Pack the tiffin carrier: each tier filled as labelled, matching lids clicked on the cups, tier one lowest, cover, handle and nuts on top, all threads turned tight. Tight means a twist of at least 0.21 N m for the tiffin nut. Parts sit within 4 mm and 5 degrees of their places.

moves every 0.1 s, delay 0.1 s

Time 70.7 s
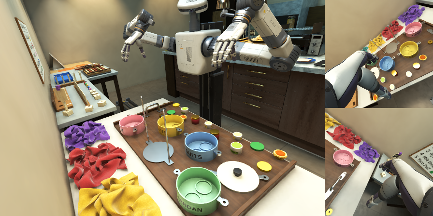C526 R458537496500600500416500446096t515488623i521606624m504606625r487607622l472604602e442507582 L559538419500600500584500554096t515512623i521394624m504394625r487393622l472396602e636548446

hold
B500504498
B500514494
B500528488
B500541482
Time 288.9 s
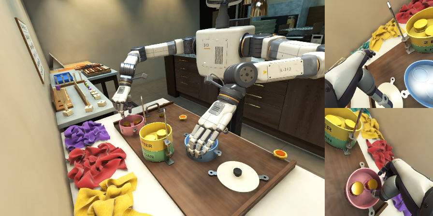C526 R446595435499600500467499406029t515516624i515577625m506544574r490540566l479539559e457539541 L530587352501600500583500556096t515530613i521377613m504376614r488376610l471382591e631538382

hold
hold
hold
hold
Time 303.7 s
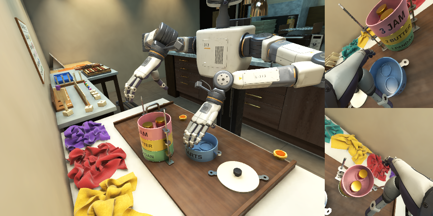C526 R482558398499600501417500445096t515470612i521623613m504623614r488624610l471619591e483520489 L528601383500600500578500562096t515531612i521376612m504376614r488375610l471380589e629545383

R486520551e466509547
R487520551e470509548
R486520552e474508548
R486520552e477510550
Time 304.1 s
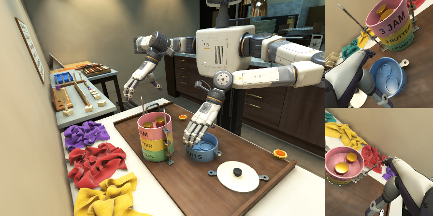C526 R476565417499600500417500445096t515470612i521623613m504623614r488624610l471619591e469523507 L528601383500600500579500562096t515531612i521376612m504376614r488375610l471380589e629545383

R486519550e481509549
R487518548
R490515539
R493511528
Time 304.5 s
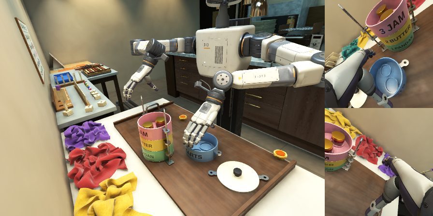C526 R470573437499600500417500445096t515470612i521623613m504623614r488624610l471619591e460527526 L528601383500600500579500562096t515531612i521376612m504376614r488375610l471380589e629545383

R496505514
hold
R500500500
hold
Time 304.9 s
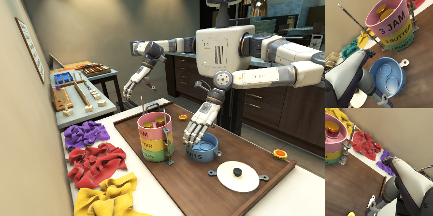C526 R468575442500600501417500445096t515470612i521623613m504623614r488624610l471619591e458529534 L528601383500600500579500562096t515531612i521376612m504376614r488375610l471380589e629545383

hold
L500507500
L500515500
L500520500
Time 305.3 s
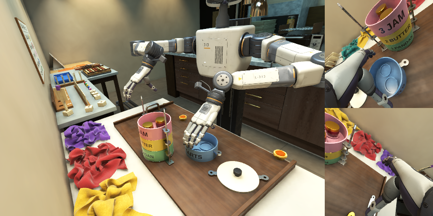C526 R468575442500600501417500445096t515470612i521623613m504623614r488624610l471619591e459529533 L528602383500600500579500562096t515531612i521376612m504376614r488375610l471380589e629545383

L500518500
L500512500
hold
hold
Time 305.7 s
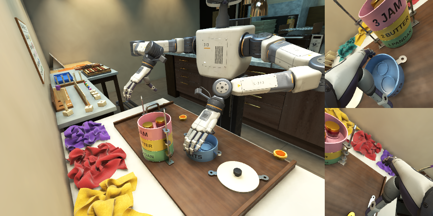C526 R468575442500600501417500445096t515470612i521623613m504623614r488624610l471619591e459529533 L528608383500600500579500562096t515531612i521376612m504376614r488375610l471380589e629548383

hold
Lt500493505i500511508m500512508r500512509l501511510
Lt500488508
Li500512508m500512508r500513509l501512510
Lt500497503i500505504m500503502r500506503
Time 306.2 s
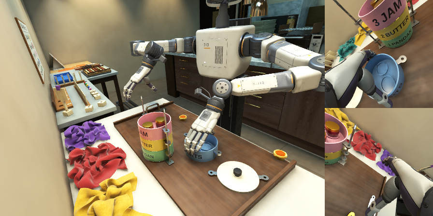C526 R468575442500600501417500445096t515470612i521623613m504623614r488624610l471619591e459529533 L528608383500600500579500562096t515527615i521383617m504384620r488383616l471387596e629548383

Lt500498500i500504501m500501499l500501501
Lt500491503i499507502m500502499
Lt500486504i499510502m500504499r500502501
Lr500503501
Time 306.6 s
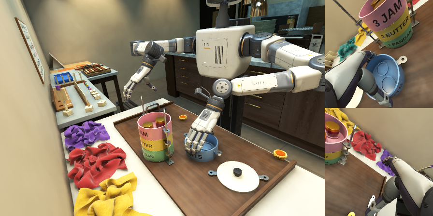C526 R468575442500600501417500445096t515470612i521623613m504623614r488624610l471619591e459529533 L528608383500600500579500562096t516525616i521384618m504385620r488388619l472392600e629548383

Lt499484505i500513505m500509503r500504501l500503502
Lt498486504i500514506m500510504r500505502
hold
Li499514506r501504501
Lt497487504r501505502
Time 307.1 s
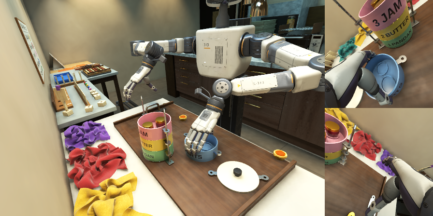C526 R468575442500600501417500445096t515470612i521623613m504623614r488624610l471619591e459529533 L528608383500600500579500562096t516522618i521384618m504385621r487388619l472394601e629548383

L500500500
L500496500
L500490500500501499500e498493499
L500480500r501506502e500487498
L500470500
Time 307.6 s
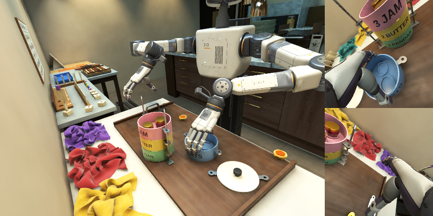C526 R468575442500600501417500445096t515470612i521623613m504623614r488624610l471619591e459529533 L528607383500600500579500562096t516522618i521384619m504385621r487389620l472394601e629547383

L499457500
L497446500
L496440500
L495439501t496487504r502506502
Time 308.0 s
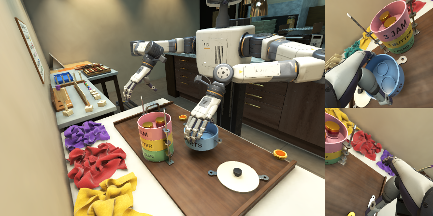C526 R468575442500600501417500445096t515470612i521623613m504623614r488624610l471619591e459529533 L528592383500600500579500561096t516522618i521384619m504385621r487389620l472394601e629541382

Re500499500 L493439501e489475499
L490439501e486474499
L486440501e480474500
L482441501e475476501
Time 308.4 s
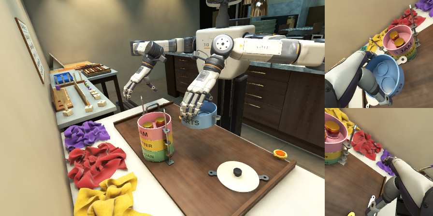C526 R468575442500600501417500445096t515470612i521623613m504623614r488624610l471619591e459529533 L525568383500600500579500561096t515523618i521384619m504385621r488389620l472394601e625532382

L474445501500501500500e467476503
L466451502500502500500e460478505
L455465503500503500500t497487504m501508502r501507502e453481508
L446479504500503500500e449485511
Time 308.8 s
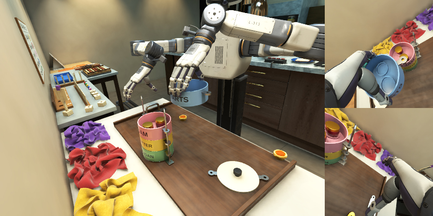C526 R468575442500600501417500445096t515470612i521623613m504623614r488624610l471619591e459529533 L516547383500600500580500560096t515523617i521384619m504385621r488389620l472394601e613523382

L440493503500503500500
L441503503500503500500
L450520502499503501500
L463535502
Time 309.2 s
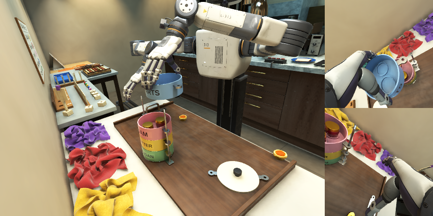C526 R468575442500600501416500445096t515470612i521623613m504623614r488624610l471619591e459529533 L494542384501600501582499557096t515523617i522384619m505385621r488389620l472394601e592519387

L480540501
L493533500
L500519499500500500500
hold
